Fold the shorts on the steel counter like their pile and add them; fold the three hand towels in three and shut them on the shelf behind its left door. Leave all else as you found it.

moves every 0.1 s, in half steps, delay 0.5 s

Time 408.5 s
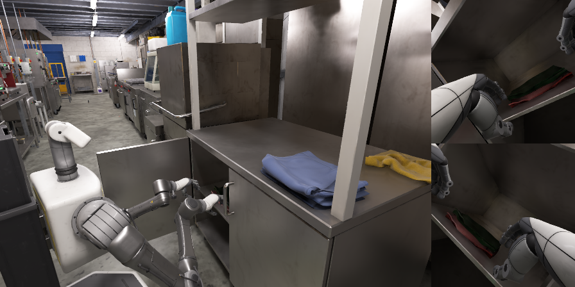C519 R497686527540583539560444558049t513519634i525583635m506583635r489584631e468693413 L460686569542583537438556445049t513482634i525416635m506417635r489417631e349699526

R448498448495498506500e485510472 L432496455495496506500e458508477
R451496450494498503500e482510475 L438498458496496507500
R469498468 L461498471
R488498489497500503500
L499500499
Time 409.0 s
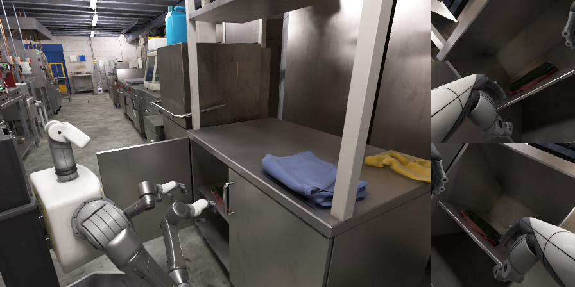C519 R483685513535586537560449562049t513519634i525583635m506583635r489584631e462697404 L442685557537586534437551442049t513482634i525416635m506417635r489417631e337704518

hold
hold
hold
R499500499
hold
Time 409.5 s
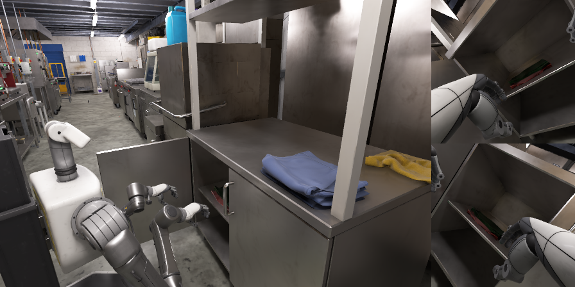C519 R475685505532588534561453564049t513519634i525583635m506583635r489584631e459699398 L432685550534588533436547439049t513482634i525416635m506417635r489417631e329705514

R499500501
hold
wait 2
R499496499
R499492499e501492499 L500492500e500494500
R499486499e500486497 L500486500e500486500
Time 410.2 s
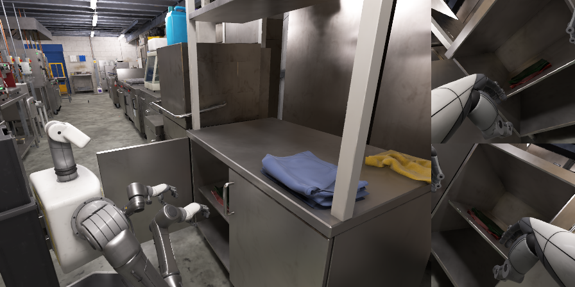C519 R475685505532588534561453564049t513519634i525583635m506583635r489584631e459699399 L431685550533588533436547439049t513482634i525416635m506417635r489417631e329705514

R500480497e500480497 L499478499e499480499
R500474500e501474499 L499474499e499474499
R500466500e500468500 L499466499e500468500
R499460499e500462500 L499460499e500462500
R499456499e500458500 L499454499e501458501
R499450499e503456503 L500450500e503456503
R500446500e503456506 L500448500e507456504
